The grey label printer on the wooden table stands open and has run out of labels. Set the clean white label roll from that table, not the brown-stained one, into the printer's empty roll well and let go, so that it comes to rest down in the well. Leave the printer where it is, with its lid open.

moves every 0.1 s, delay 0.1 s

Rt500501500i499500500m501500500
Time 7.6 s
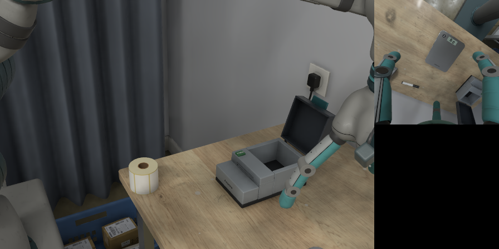C530 R559597369500600500454500589185t500394679i591553679m409553679e453513376

R496500504t500512500i490494500m510494500
R491500509500499500500
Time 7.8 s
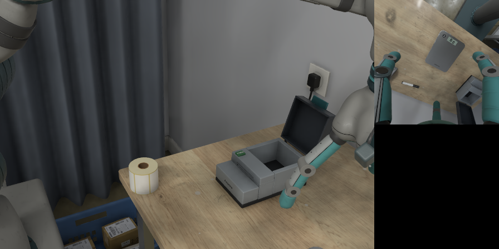C530 R558597370500600500454500589184t500398679i588551679m412551679e452513377

R483500517500497500500t500510499i491495499m509495499
R475501525500496500500t500507499i491495499m509495499
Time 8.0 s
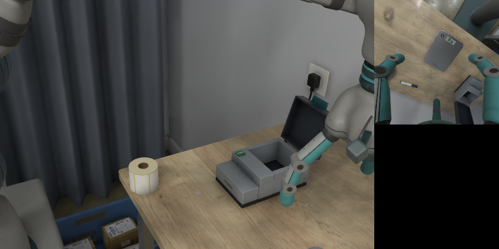C530 R555597373500600500453500588167t500407679i581547679m419547679e449511377

R469502532500496500500t500506500i490495500m510495500
R465504535500495500500t500506500i490494500m510494500
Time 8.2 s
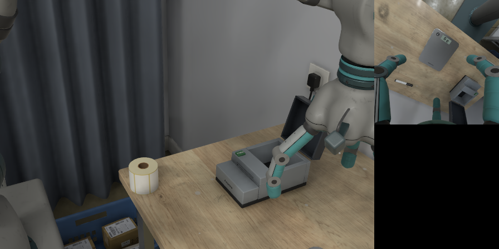C530 R548598380500600500450500587155t500411679i575543679m425543679e442509378

R463506536500493500500t500506500i489494500m511494500
R462507537501493501500t500507500i490494500m510494500
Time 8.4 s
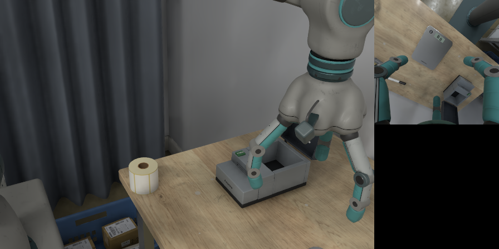C530 R540599388501600499446501584143t500415679i569540679m431540679e435507379

R463508537501493501500t500508500i490494500m510494500
R463509536500492501500t500508500i490494500m510494500
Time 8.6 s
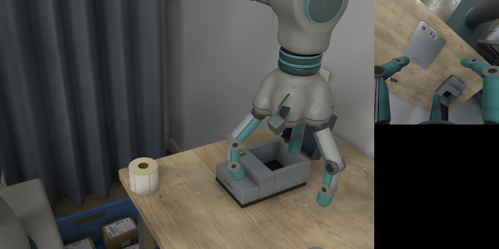C530 R532601396500600500441500581130t500419679i562536679m438536679e429505379

R464510536500492500500t500509500i490494500m510494500
R464512536501492500500t500509500i496497500m504497500
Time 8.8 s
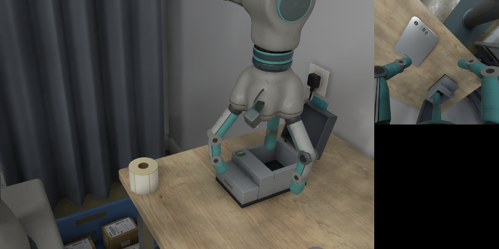C530 R524603404501600499436501577117t500425679i556533679m444533679e423505378

R464513536501492501500t500509500i496498500m504498500
R464514536501492501500t500509500i498499500m502499500
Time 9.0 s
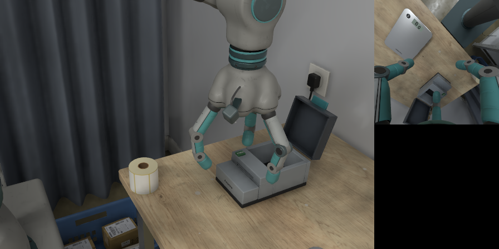C530 R516606412500600499432501573111t500431679i554531679m445531679e419504377

R465515536501492501500t500501500
R465516535501492501500t500506500i489494499m511494499
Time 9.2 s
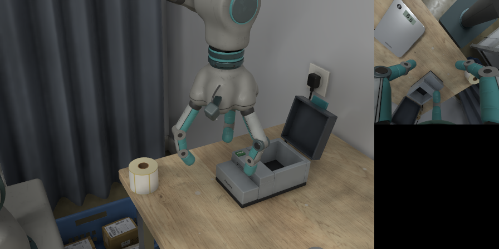C530 R506611422500600499426501567106t500434679i553531679m447531679e416504377

R465517535501493500500i499500500m501500500
R465518535501493500500t500509499i491495498m509495498
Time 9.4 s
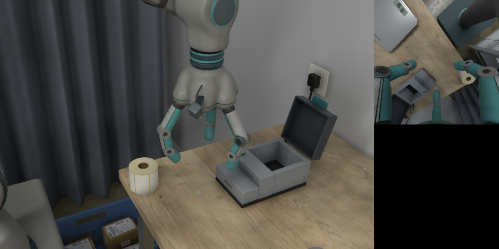C530 R500613428501600499424501564096t500438679i548528678m452528678e415504376

R465519534501493501500t500502500i505502500m495502500
R466521534501493501500
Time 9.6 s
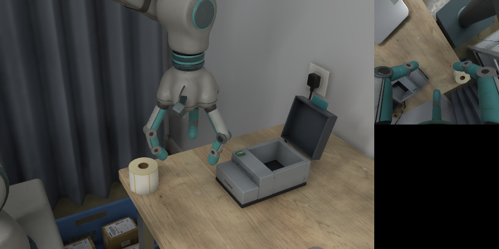C530 R492618436501600499420501560091t500441678i546527678m453527678e414504376

R466522534501494501500i506503501m494503501
R467523534501496501500
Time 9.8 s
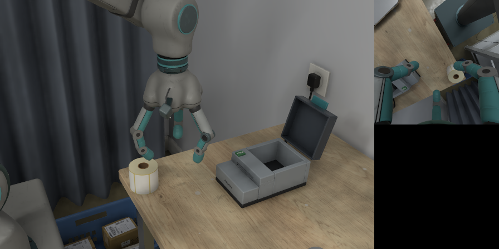C530 R483624445500600499417501556100t500440679i552530679m448530679e414505377

R469524532501498500500t500499500
R472524528501499500500
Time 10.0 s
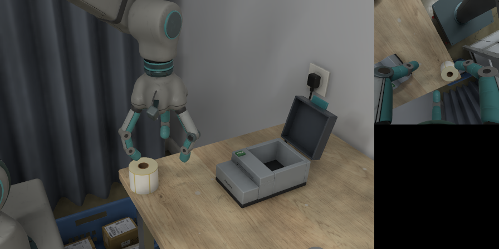C530 R478628450501600499416501555101t500440679i552530679m448530679e415505380

R477522523
R482520518
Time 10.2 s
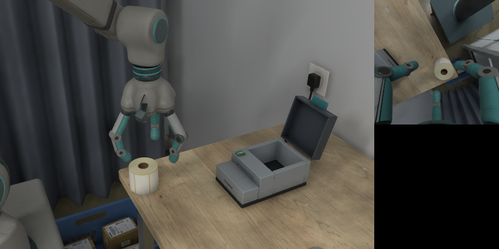C530 R472633455501600499416501554101t500439679i552530679m448530679e416506383

R488516513
R493512508
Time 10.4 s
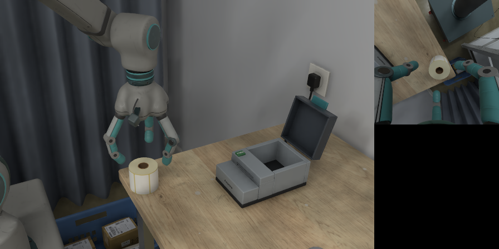C530 R469636458501600500416501554101t500439679i552530679m448530679e417507386

R497507504
hold
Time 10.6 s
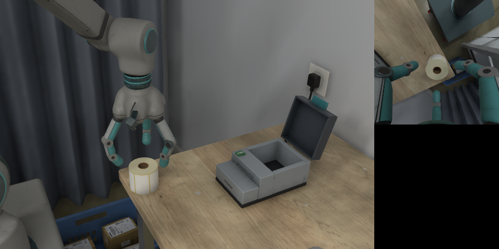C530 R469638459500600500416501554101t500439679i552530679m448530679e417507387

hold
hold
hold
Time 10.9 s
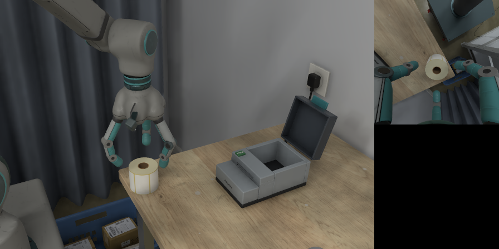C530 R469638459500600500416500554101t500439679i552530679m448530679e417507387

R500506501t500505500i496498500m504498500
R500512501
